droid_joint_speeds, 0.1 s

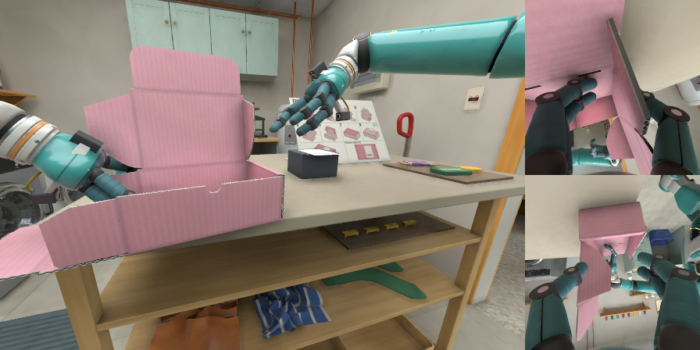R joints 86 62 -47 73 -51 86 23, 549 -149 153, -18 76 -62, -98 -19 6, 71, tips 0 -44 146, 12 43 147, -12 44 147. L joints 75 71 -61 107 -85 33 48, 551 100 32, 35 -70 -63, 93 19 31, 46, tips 0 33 145, 12 -29 145, -12 -31 147. Torso joints 427. Base. Head -13 15. Camera 192 -21 152, 95 -21 -25, -22 -98 0

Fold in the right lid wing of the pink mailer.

[0.04, 0.57, -0.10, 1.33, -0.39, -0.25, 0.75, 0.44, 0.000, 0.000, 0.000, 0.000, 0.000, 0.000, 0.000, 0.000, 0.000, 0.01, 0.00, 0.00, 0.00, -0.01, 0.00, 0.02, 0.49, 0.000, 0.000, 0.000, 0.000, 0.000, 0.000, 0.000, 0.000, 0.000, 0.000, 0.000, 0.000, 0.00, 0.00, 0.00]
